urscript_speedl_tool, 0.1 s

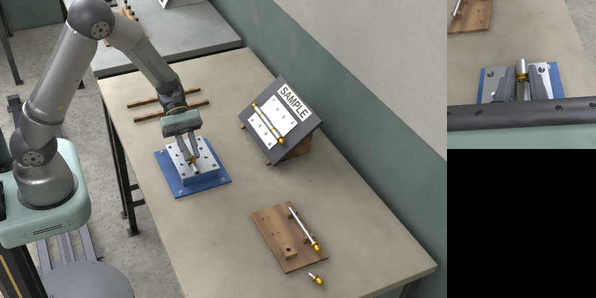R -83 955 1017, 33 53 -78, -92 0 -38, 19. Base. Camera 1037, 0 68 74, 100 -1 0

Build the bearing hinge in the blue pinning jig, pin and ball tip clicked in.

speedl(in_tool([-0.007, 0.002, 0.007, -0.01, -0.33, 0.00]), a=5)
rq_move(221)
set_base([0.000, 0.000, 0.00])
